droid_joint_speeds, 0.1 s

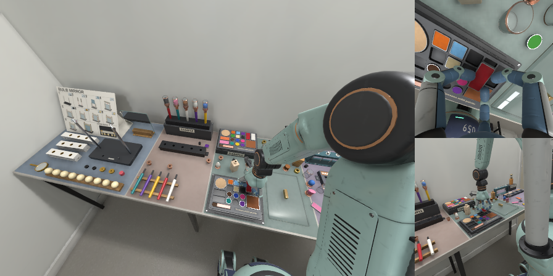R joints -10 25 129 -2 19 103, 352 66 43, 0 1 -100, -1 -100 -1, 29, tips 0 -25 133, 17 12 131, -17 12 131. Torso joints 284. Base. Camera 49 224 713, 65 12 -75, 18 -98 0

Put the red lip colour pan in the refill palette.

[0.01, 0.05, 0.01, 0.01, -0.06, -0.02, 0.90, 0.000, 0.000, 0.000, 0.000, 0.000, 0.000, 0.000, 0.000, 0.000, 0.000, 0.000, 0.000, 0.00]
